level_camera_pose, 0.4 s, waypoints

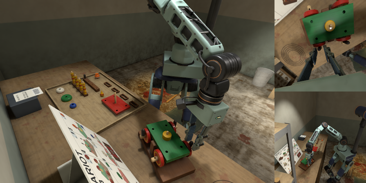R 215 435 345, -1 100 -2, -37 1 93, 28. Base. Camera 535, 3 56 83, 100 -4 0
R554609336499600498463501593028 B500500500

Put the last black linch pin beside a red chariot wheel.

R552603338499600498463501593028
